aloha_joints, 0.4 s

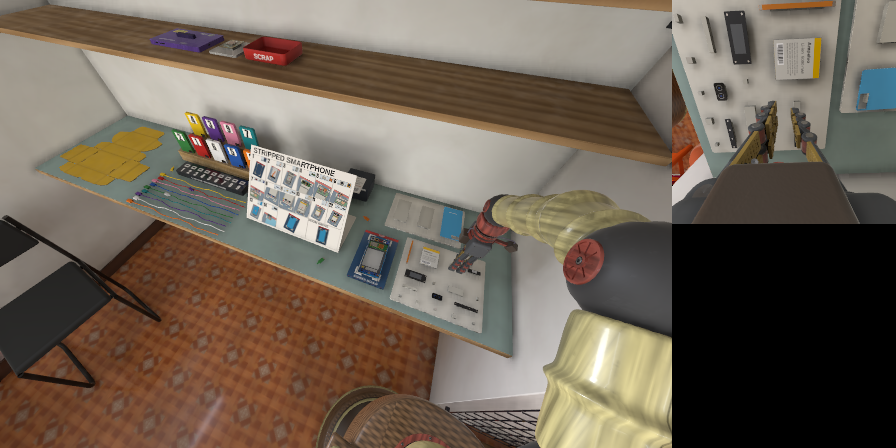R joints -8 13 34 86 1 46 -91, 598 88 869, 0 2 -100, 99 15 0, 22. Torso joints 130. Camera 42 231 1614, 52 31 -79, 52 -86 0
[-0.143, 0.218, 0.599, 1.508, 0.025, 0.811, -1.595, 0.17, 0.130]

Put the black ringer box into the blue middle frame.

[-0.036, 0.281, 0.575, 1.439, 0.012, 0.838, -1.692, 0.17, 0.130]
